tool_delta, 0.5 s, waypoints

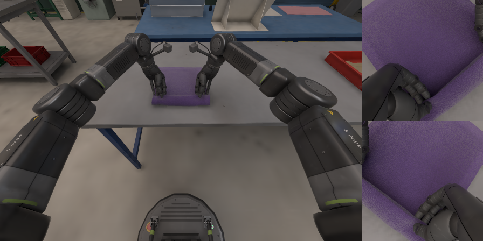R 86 429 459, -15 79 -59, -19 56 80, 5, tips 15 37 125, 21 57 125, 4 57 125, -12 56 122, -28 58 109. L -89 428 457, 15 79 -59, -18 -56 -80, 3, tips 16 -39 124, 21 -57 125, 4 -55 125, -13 -54 121, -27 -55 110. Base. Head 0 46. Camera 465, 0 81 58, 100 0 0

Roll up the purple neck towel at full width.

R500505495477496496518t500491500i500508500m500509501r500509500l500510500 L500494495523496504520t499511501i500491500m500490500r500488500l500487500 B500500500
